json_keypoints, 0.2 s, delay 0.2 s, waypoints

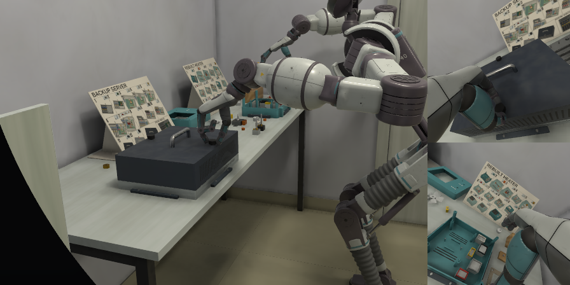R 581 -464 1014, 0 0 -100, 100 0 0, 119, tips 21 -28 143, 30 144 145, 6 145 145. L 520 599 918, 5 1 -100, -97 -25 -5, 10, tips 21 -38 153, 24 -81 154, 9 -55 88. Base. Camera -35 1877 1325, 38 -88 -29, -92 -39 -4
{"right": {"points": [581.3, -463.3, 1133.9, 511.9, -463.5, 1013.9, 650.9, -463.7, 1013.9], "thumb": [21.4, -28.3, 143.1], "index": [30.5, 143.9, 144.8], "middle": [6.2, 144.8, 145.1]}, "left": {"points": [513.9, 597.8, 1037.8, 505.8, 595.3, 917.2, 534.7, 602.8, 918.8], "thumb": [21.5, -37.7, 152.6], "index": [23.8, -80.8, 154.1], "middle": [9.0, -55.2, 87.9]}, "base": [0.0, 0.0, 0.000]}

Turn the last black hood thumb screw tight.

{"right": {"points": [581.8, -463.5, 1133.9, 511.9, -463.4, 1014.1, 650.9, -463.7, 1013.6], "thumb": [21.8, -28.4, 143.2], "middle": [6.2, 144.2, 145.8]}, "left": {"points": [514.9, 596.7, 1038.7, 510.6, 596.1, 918.4, 529.9, 601.1, 919.3], "thumb": [16.8, -48.1, 150.5], "index": [28.8, -70.5, 152.1], "middle": [9.0, -55.3, 86.2]}, "base": [0.1, -0.5, 0.000]}
